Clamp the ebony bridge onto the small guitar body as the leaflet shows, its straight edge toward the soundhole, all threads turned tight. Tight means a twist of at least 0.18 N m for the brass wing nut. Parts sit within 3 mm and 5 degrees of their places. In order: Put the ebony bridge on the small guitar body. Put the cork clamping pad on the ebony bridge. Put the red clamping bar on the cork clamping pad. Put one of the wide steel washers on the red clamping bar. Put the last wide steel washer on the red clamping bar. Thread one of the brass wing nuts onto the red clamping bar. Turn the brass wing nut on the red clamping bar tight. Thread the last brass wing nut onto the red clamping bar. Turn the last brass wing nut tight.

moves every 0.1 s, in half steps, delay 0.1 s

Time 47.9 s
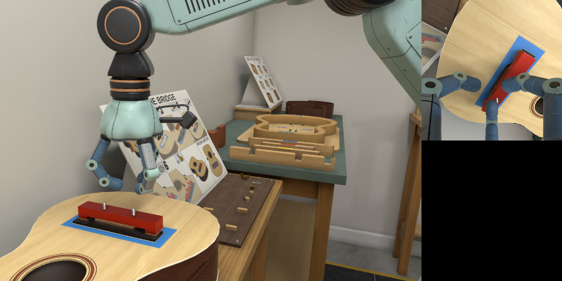C514 R470550380498600502463501407031t500476632i520512631m480512632e554468378

R559500591t500501501i500500501m500500501
R559504591t500503499i495497498m505497498
R559504591499500498500t500499501i502501502m497502502
R558502589
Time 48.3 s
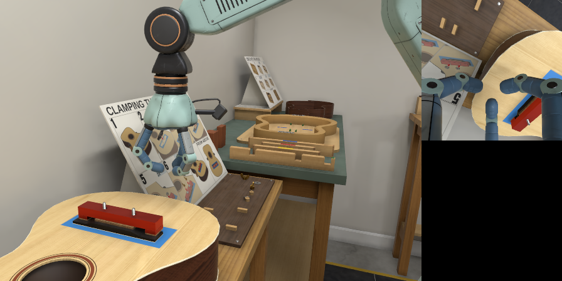C514 R484550400498600501463501407025t500478632i517510631m483510631e564461385

R559502591
R558502589
R558504594
R558506594
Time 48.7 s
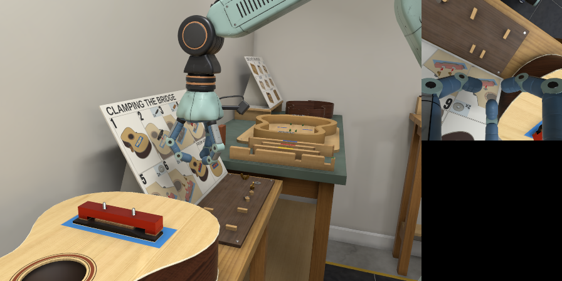C514 R497550420498600501463500407030t500477632i520511632m480512633e572458389

R558508589
R559510591
R558512589
R558516589500500497500
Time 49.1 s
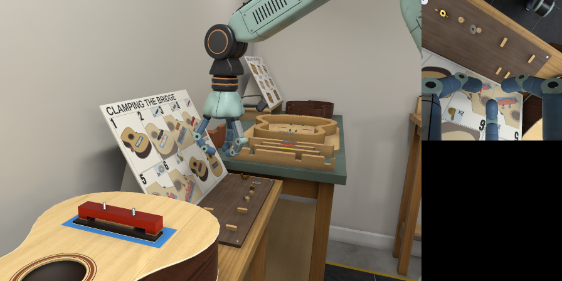C514 R509552439498600501463500407030t500477632i520512633m480512633e576457394

R559520591
R557524588
R557528588
R555536586
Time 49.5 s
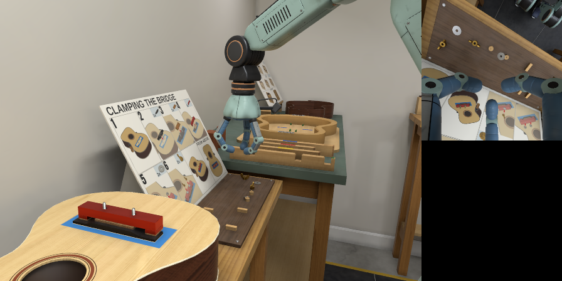C514 R522557459499600500463500407030t500477632i520512633m480512633e577458401

R552546581500500500500
R548562572
R540572558
R524568537
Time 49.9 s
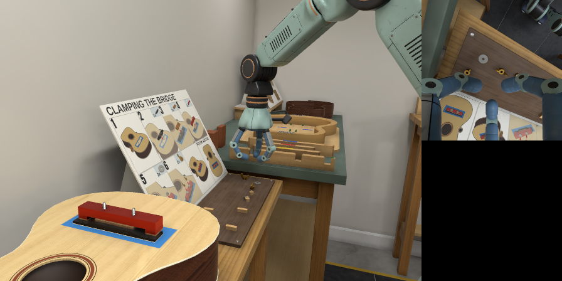C514 R533568475499600499463499407030t500477632i520512633m480512633e576463411

R510556517
R504532505
hold
hold
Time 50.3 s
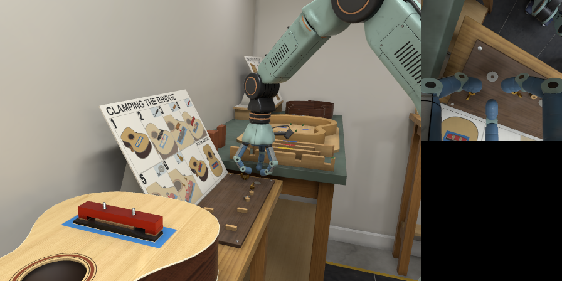C514 R536578479500600500463500407030t500477632i520512633m480512633e573468418

R500500500
R500502500
R502514499
R504528499
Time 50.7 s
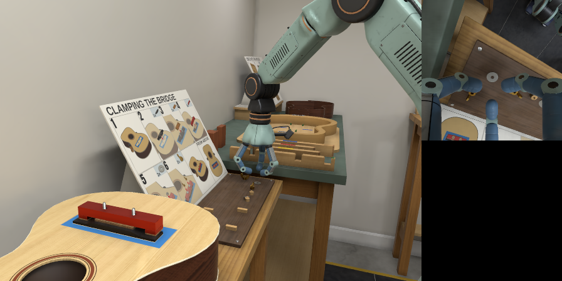C514 R536578479500600500463500407030t500477632i520512633m480512633e573468418

R504530499
R502526499
R502522499
R502518499
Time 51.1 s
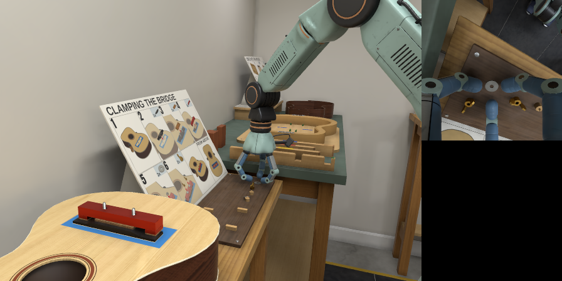C514 R536585479500600500463500407030t500477632i520512633m480512633e572470419

R500510500
hold
hold
Rt500506500i496498500m504497500
hold
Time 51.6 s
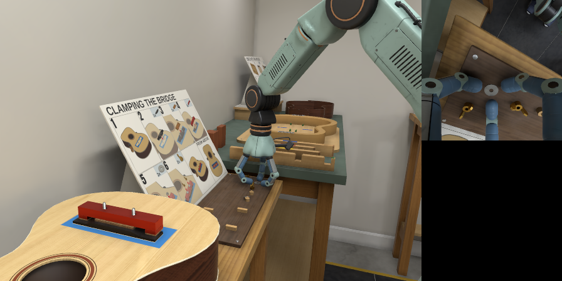C514 R536586479500600500463500407030t500477632i520511632m480512632e572471420

Ri496498500
Rt500503500i496498500m504498500
Rt500503500i496498500m504498500
Ri496498500m504498500
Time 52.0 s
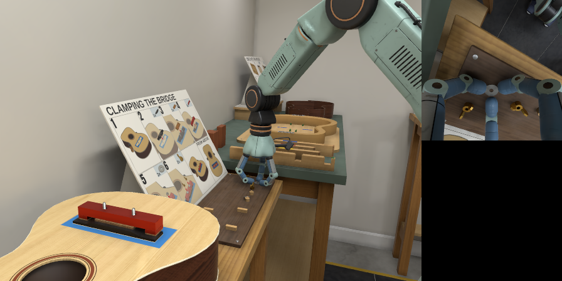C514 R536586479500600500463500407018t500483632i515509632m485508632e572471420

Rt500503500i496498500m504498500
Rt500504500i496498500m504498500
Rt500500499i498499499m502499499
Rt500502497i496497496m504498496
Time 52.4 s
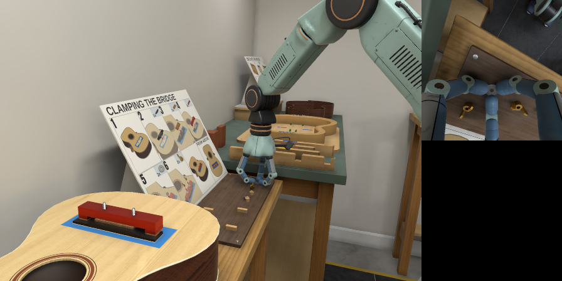C514 R536586479499600500463500407014t500485633i513508633m487507633e572471420

R500504500
Rt500503498i496498497m504498497
hold
hold
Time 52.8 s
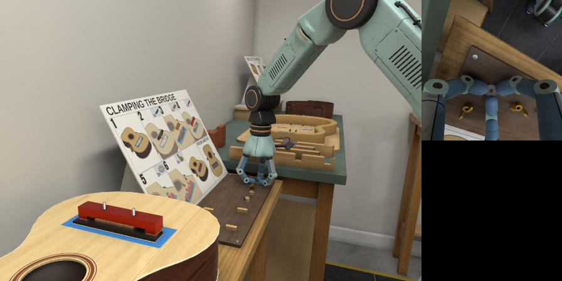C514 R536586479500600500463500407014t500485632i512508632m487507632e572471420

R500492500
R500484500
R500476500
R500470500
